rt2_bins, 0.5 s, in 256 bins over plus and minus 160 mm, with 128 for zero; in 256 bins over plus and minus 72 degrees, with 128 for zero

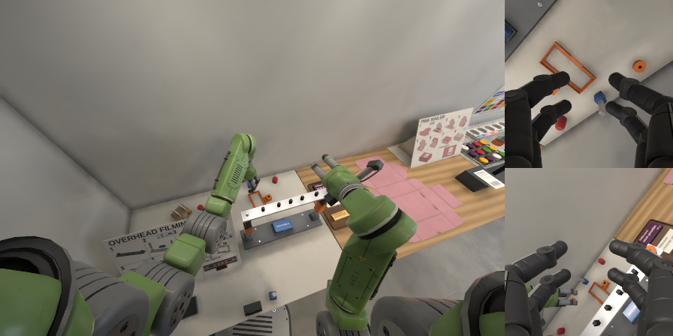R 458 -194 1255, 87 -1 -50, -33 -77 -54, 45, tips 19 -31 147, 18 30 146, -18 30 146, -18 -30 146. L 570 68 979, 0 -1 -100, 37 93 -1, 42, tips 19 29 147, 18 -29 147, -18 -28 147, -18 29 146. Base. Camera 109 10 1667, 63 4 -77, 7 -100 0

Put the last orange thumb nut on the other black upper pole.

0 129 125 127 128 128 128 165 128 128 128 128 128 128 128 128 128 128 128 128 129 126 128 128 128 128 171 128 128 128 128 128 128 128 128 128 128 128 128 127 130 130
